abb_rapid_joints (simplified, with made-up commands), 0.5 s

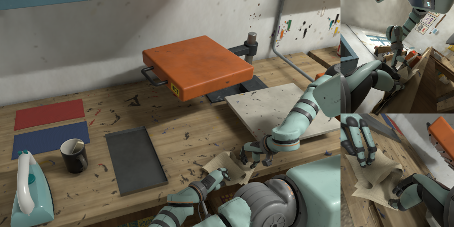R joints 108 29 -93 125 -158 93 -100, 375 62 14, -1 0 -100, 93 38 -1, 16, tips 13 25 104, 18 53 105, 3 55 105. L joints -7 74 -18 132 -15 28 52, 337 168 13, 32 -70 -64, -26 58 -77, 1, tips 13 -32 105, 18 -45 106, 3 -46 107. Torso joints 184. Camera -271 556 832, 75 -24 -61, -32 -95 -1
T_ROB_R: MoveAbsJ [108.1,28.5,-92.7,125.5,-158.5,93.2,-100.4], v10, fine, tool0;
T_ROB_R: g_MoveTo 16.1;
T_ROB_R: Set_thumb [12.7,25.3,104.1];
T_ROB_R: Set_index [17.7,52.8,104.8];
T_ROB_R: Set_middle [3.1,55.2,104.6];
T_ROB_L: MoveAbsJ [-6.6,74.0,-17.6,132.3,-15.3,27.6,51.7], v10, fine, tool0;
T_ROB_L: g_MoveTo 0.9;
T_ROB_L: Set_thumb [12.8,-31.9,105.4];
T_ROB_L: Set_index [18.3,-44.6,106.2];
T_ROB_L: Set_middle [3.2,-46.2,106.5];
Set_torso [184.0];

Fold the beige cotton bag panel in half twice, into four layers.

T_ROB_R: MoveAbsJ [108.1,28.5,-92.8,125.5,-158.6,93.3,-100.3], v10, fine, tool0;
T_ROB_R: g_MoveTo 17.5;
T_ROB_R: Set_thumb [12.7,24.4,103.7];
T_ROB_R: Set_index [17.7,52.9,104.8];
T_ROB_R: Set_middle [3.0,55.1,104.7];
T_ROB_L: MoveAbsJ [-8.8,70.2,-15.7,132.1,-15.0,29.7,49.2], v40, fine, tool0;
T_ROB_L: g_MoveTo 0.0;
T_ROB_L: Set_thumb [13.6,-44.4,101.4];
T_ROB_L: Set_index [17.2,-35.9,103.1];
T_ROB_L: Set_middle [3.6,-39.9,103.9];
